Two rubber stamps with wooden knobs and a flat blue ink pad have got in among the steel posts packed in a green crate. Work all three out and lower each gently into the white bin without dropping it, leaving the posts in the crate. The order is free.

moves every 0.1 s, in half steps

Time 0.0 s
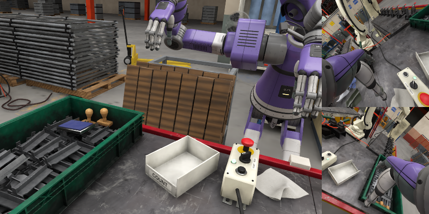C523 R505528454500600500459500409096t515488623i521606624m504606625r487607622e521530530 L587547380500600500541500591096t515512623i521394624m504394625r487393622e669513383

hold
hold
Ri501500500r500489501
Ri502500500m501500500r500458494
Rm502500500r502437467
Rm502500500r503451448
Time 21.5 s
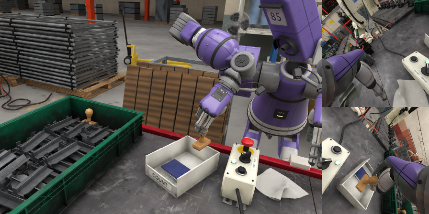C523 R539584411473594523439501421022t515529624i524566625m507565625r490543556e526517480 L600575374500600500541500591096t515512623i521394624m504394625r487393622e680549376

Rt502524492i498487496m499490496r500501499
hold
R500500500i498486496m500489496
R502510498500502500500t503525491
R503526494500506502500t503527490e500508476
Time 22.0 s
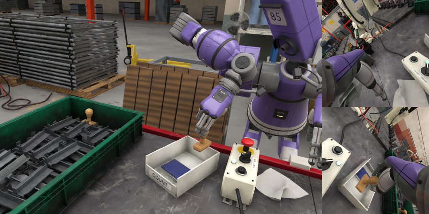C523 R540585411473594523438501421023t515528624i524566625m507565625r490544555e526517479 L600575374500600500541500591096t515512623i521394624m504394625r487393622e680549376

R505542493500508502500t503529489i497485495m499488495
R503558494t504530489i497484495m499487495
R502562498500502502500
R502560500t504530488
R502546500t504532487i498482494m500486494
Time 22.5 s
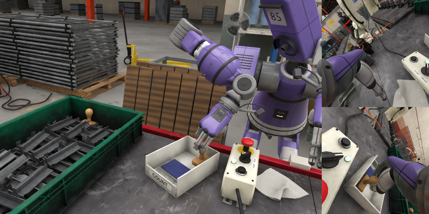C523 R541600410472593524436501423022t515528624i524566625m506565625r490544555e526521470 L600575374500600500541500591096t515512623i521394624m504394625r487393622e680549376

R500536500e491526485
R500526500e487528491
R500518500i497483494e489524495
R500510500e492516499
R500504500t504531488m499487495
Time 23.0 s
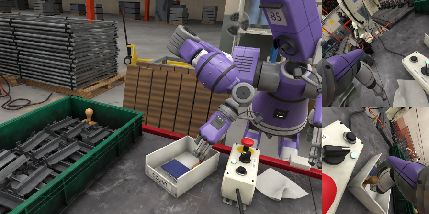C523 R541605410472593524436500423022t515528624i525566625m507565625r490544555e523527468 L600575374500600500541500591096t515512623i521394624m504394625r487393622e680549376

Rt504532487m499486494
Rt504534486i496482494
Rt505537483i496480493m499484493r500499501
Rt502520494i498490497m499492497
R498500500t501500500i501500500m500499500r500501500
Rt500499500i501501500m500501500r500501499
Rt500499500i501501500m501502500
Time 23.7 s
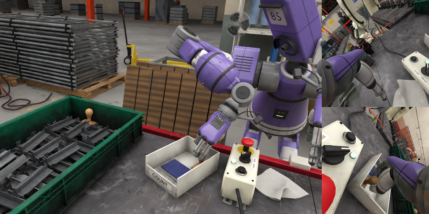C523 R541605410472593524436500423026t515525625i525567625m507566625r490544555e523527468 L600575374500600500541500591096t515512623i521394624m504394625r487393622e680549376

R500498500t500499500i500502500m500502500
Rt500498500i500503500m500503500
R500496500t500492500i499509500m500509500r500498504
Ri499507500m500508500r500497506
R500490500t500495500i499503500m500505500r500499506
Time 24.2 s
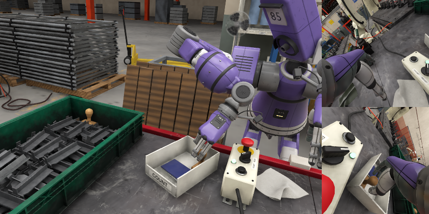C523 R541605410472593524436501423042t515518625i524576625m507575625r490541560e523527468 L600575374500600500541500591096t515512623i521394624m504394625r487393622e680549376

R500480500t500499500r500499506
R498464502500502500500r500499505
R492448505
R477438512500506500500
R454434526500512502500r500500501
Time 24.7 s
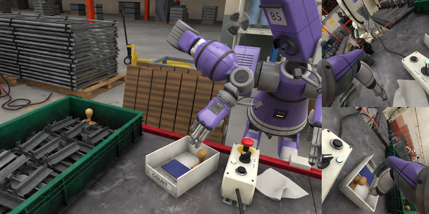C523 R537592412473593525433500426042t515518625i524575625m507575625r490540565e523523474 L600575374500600500541500591096t515512623i521394624m504394625r487393622e680549376

R435440536502516502500
R426448541502518502500e482516568
R420460546502520504500
R416474548503524506500
R410484549503526506500
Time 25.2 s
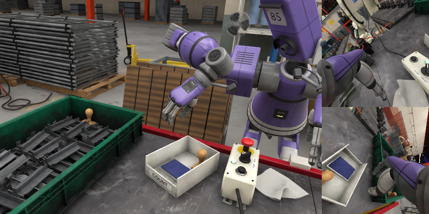C523 R516581424476592531420499440042t515518625i524575625m507575625r490540566e519527493 L600575374500600500541500591096t515512623i521394624m504394625r487393622e680549376

R408492551503528506500
R410496551503528506500
R408498551503530506500
R408500551503530506500
R410498549503528506500
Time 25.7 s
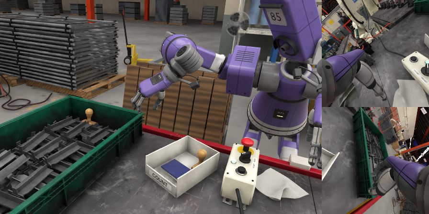C523 R492580438483591538407497463042t515518625i524575625m507575625r490540566e516536504 L600575374500600500541500591096t515512623i521394624m504394625r487393622e680549376

R410498549504528504500e494530519
R408498551504528504500e495524513
R408498551503528506500
R408496551503528506500
R408498551505528506500
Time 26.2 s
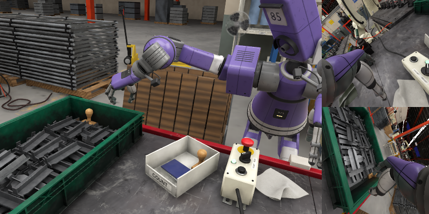C523 R468579453492589544401496489042t515518625i524575625m507575625r490540566e515541507 L600575374500600500541500591096t515512623i521394624m504394625r487393622e680549376

R408498549505528506500
R406498549505528506500
R408498549504528504500
R410502549504526504500
R416506544505522506500
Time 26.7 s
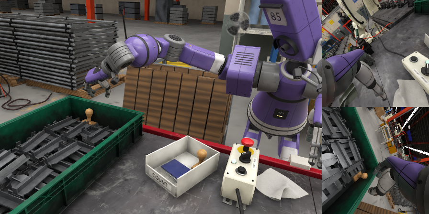C523 R444580467502587549401494515042t515518625i524575625m507575625r490540566e515538499 L600575374500600500541500591096t515512623i521394624m504394625r487393622e680549376

R427512537503518506500
R437514532502516504500
R448514523502510504500
R461512516502506504500
R477508508500504502500
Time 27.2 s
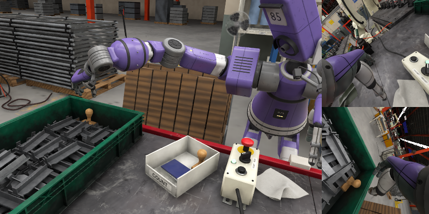C523 R430583475507586550404493527042t515518625i524575625m507575625r490540566e514541485 L600575374500600500541500591096t515512623i521394624m504394625r487393622e680549376

R488502501500502502500
R496500498
hold
hold
R500520502t500498500i500503500m499502500
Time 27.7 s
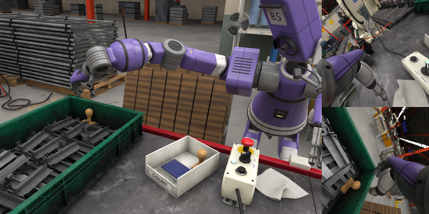C523 R429583475507586550404492527042t515518625i524575625m507576625r490540566e514542483 L600575374500600500541500591096t515512623i521394624m504394625r487393622e680549376

R502542504
R503558506m500502500
R503564506500498502500
R503564506
R502556504498500500500
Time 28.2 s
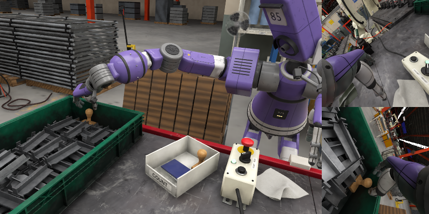C523 R430599476505586551404491526046t515516625i524578625m506578625r490540566e513546488 L600575374500600500541500591096t515512623i521394624m504394625r487393622e680549376

R500542502
R500526500
R500512500
hold
R500500500
hold
Rt500504500i500497500m500497500
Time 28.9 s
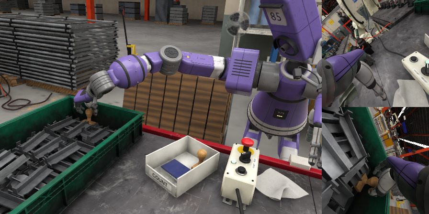C523 R430604476506587550404491526046t515516625i524578625m507578625r490540566e513549487 L600575374500600500541500591096t515512623i521394624m504394625r487393622e680549376

Rt500510500i500492500m500492500
Rt500513500i500488500m500488500
Rt500512500i500488500m500488500
Rt501505499i500497500m500498500
Rt502520493i499492497m499493496r500500498
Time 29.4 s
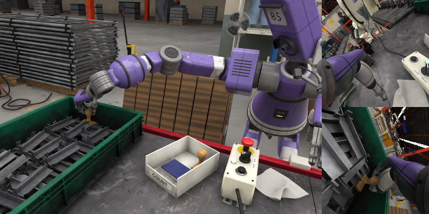C523 R430604476506586550404491526026t515527625i524567626m507568626r490540566e513549487 L600575374500600500541500591096t515512623i521394624m504394625r487393622e680549376

Rt504536484i497485494m499485492r500500497
Rt505540480i497479492m499481491r500500497
Rm499480491r500500497
Rt505538481i497477492m499479491r500500497
Rr500500497
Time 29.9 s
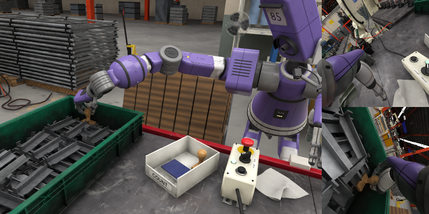C523 R430604476506586550404491526021t515531624i524567625m504567625r490541561e513549487 L600575374500600500541500591096t515512623i521394624m504394625r487393622e680549376

Rr500501497
hold
R500496500t504538481r500501497
R500480498
R500458498500498500500
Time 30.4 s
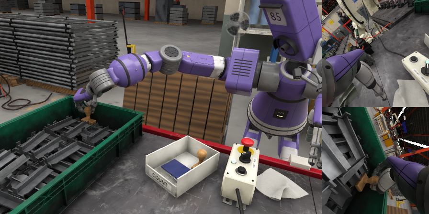C523 R430601476506586550404491526021t515531624i524567625m504567625r490542557e513548487 L600575374500600500541500591096t515512623i521394624m504394625r487393622e680549376

R497436494500492500500r500501499
R497426490500484500500
R499426486502474500500
R499428486502466500500
R501432484500464500500
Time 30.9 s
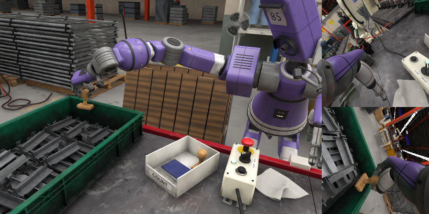C523 R429582473494586550401491504021t515531624i524567625m504567625r490543556e514541495 L600575374500600500541500591096t515512623i521394624m504394625r487393622e680549376

R502438484500462500500
R512452483502462500500
R524470482502464500500
R534484481500462500500
R541494482500462500500
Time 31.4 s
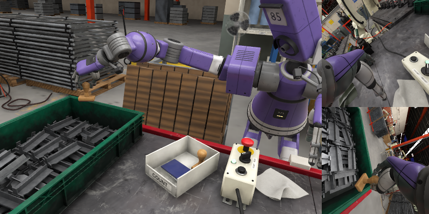C523 R434572468477586546405491469021t515531624i524567625m504567625r490543556e515543509 L600575374500600500541500591096t515512623i521394624m504394625r487393622e680549376

R544500482500464500500
R546502480502464500500
R546502480502462498500t503538481i497477491m501479491
R546502482502462498500
R546502482500462500500
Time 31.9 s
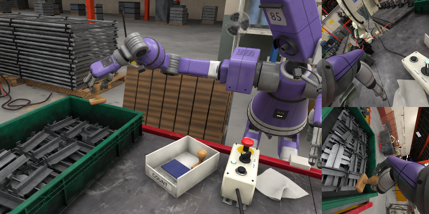C523 R446572462462585536422491438021t512531623i525566625m505568625r490543556e516560519 L600575374500600500541500591096t515512623i521394624m504394625r487393622e680549376

R544502482500464500500e507552513
R544502482502464498500
R544502482502462498500t507537482
R544500482500462500500
R544502482500462500500t508536483i495479492m500479490
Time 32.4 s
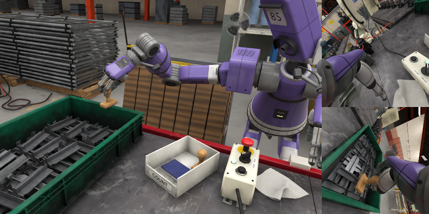C523 R458573456451585520449491415021t512531623i525566625m505568625r490543556e519573522 L600575374500600500541500591096t515512623i521394624m504394625r487393622e680549376

R544502482500464500500
R543500484500464498500
R543500484500462498500t507538482
R544500482500462500500
R544502482500464500500t506539481i498477492
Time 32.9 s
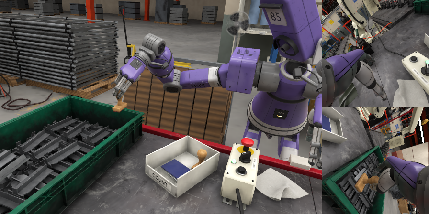C523 R470573451447584502481491402022t514530624i523567625m506567625r490543556e521581523 L600575374500600500541500591096t515512623i521394624m504394625r487393622e680549376

R543502482500464500500
R543502482500462500500
R543500482500462500500
R541500482500462500500
R541500482500462500500t506537482i496478491m499480491
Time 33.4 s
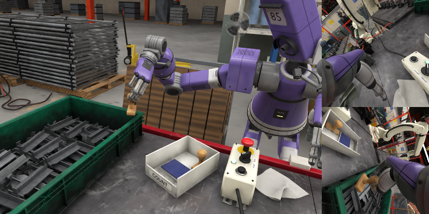C523 R481573445448584484516491402021t514530624i524566625m506567625r490543556e522585522 L600575374500600500541500591096t515512623i521394624m504394625r487393622e680549376

R543500482500462500500
R543500482500462500500
R541502482500464500500
R541502482500464500500t506538481m501479491
R540500480500462500500
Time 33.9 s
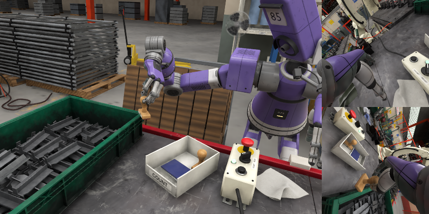C523 R493573439456584467549491414022t514530624i523566625m506567625r490543556e521585521 L600575374500600500541500591096t515512623i521394624m504394625r487393622e680549376

R540500480500462500500
R541500482500464498500
R541500482500462500500t505536483i498479492m499481492
R540500480500462500500t504529488i498483494m499485494r500501499
R540502480500462500500
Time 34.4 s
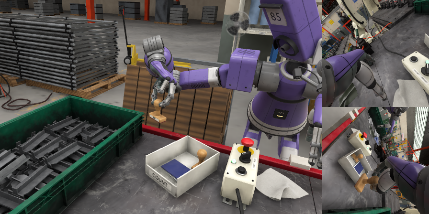C523 R505573433470584454576492436022t514529624i523566625m506567625r490543555e520581520 L600575374500600500541500591096t515512623i521394624m504394625r487393622e680549376

R540500480498462500500t504533486i497481493m499483493
R540502480498462500500t505537483i497479492m499481492
R542506478500464500500t506539481i497478491m499480491r500500501
R546512476500464498500
R550518473500464498500t505536484i498479493m500482492e492454499
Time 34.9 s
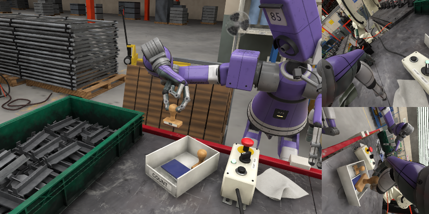C523 R517575427488583446594491466022t514530624i522566625m505567625r490544556e517573518 L600575374500600500541500591096t515512623i521394624m504394625r487393622e680549376

R552522473500466500500t505539481i498477492m500480491e492440499
R548522473498470500500i498477491e496432504
R542522478498476500500e500418498
R533518483498482500500e502420496
R523514488500486500500
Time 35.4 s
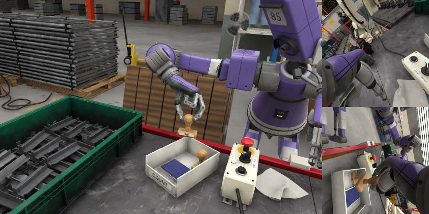C523 R529581421500583444599492488022t514530624i522566625m504566625r490544556e516553518 L600575374500600500541500591096t515512623i521394624m504394625r487393622e680549376

R511506491
R504502496
hold
hold
R504518500500502498500
R506540499500504498500
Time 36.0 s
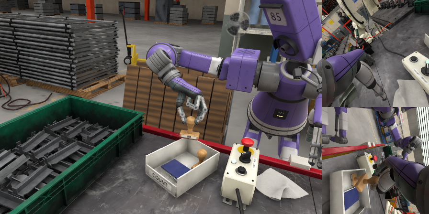C523 R530583420502583445599491490022t514530624i522566625m504566625r490544556e516550517 L600575374500600500541500591096t515512623i521394624m504394625r487393622e680549376

R504560500
R504572500500502500500
R502570500
R500560500e500526502
R500548500t504539481m501480490e500508502
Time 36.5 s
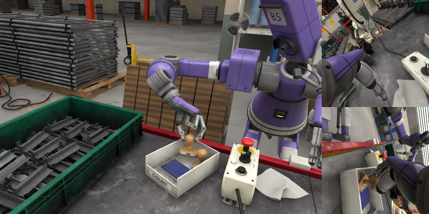C523 R531600420501583444599491488022t514530624i522566625m504566625r490544556e516562518 L600575374500600500541500591096t515512623i521394624m504394625r487393622e680549376

R500536500e500502500
R500524500e500496500
R500516500e500492500
R500508500
hold
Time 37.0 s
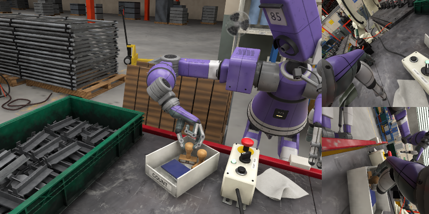C523 R531606420501583444599491488022t513530624i522566625m504566625r490544556e516561518 L600575374500600500541500591096t515512623i521394624m504394625r487393622e680549376

hold
hold
R500502500
R500504500
R500506500
